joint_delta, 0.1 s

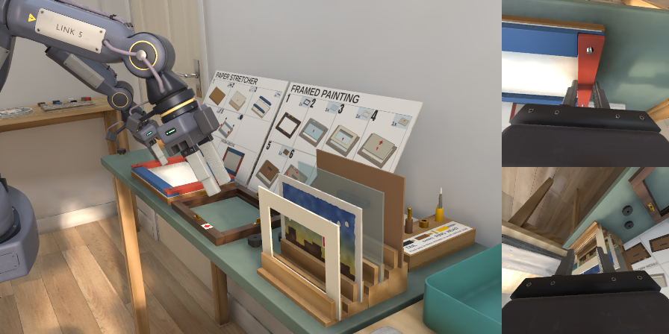R joints 20 10 -20 89 -19 45 14, 415 -577 184, 29 -31 -91, 73 69 0, 42. L joints -42 46 -34 100 -7 21 23, 552 80 41, 42 0 -91, 0 100 0, 27. Torso joints 439. Base. Camera 97 -1237 440, 48 82 -31, 86 -51 -5

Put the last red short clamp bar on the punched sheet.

L500505498498501500504473 B500500500
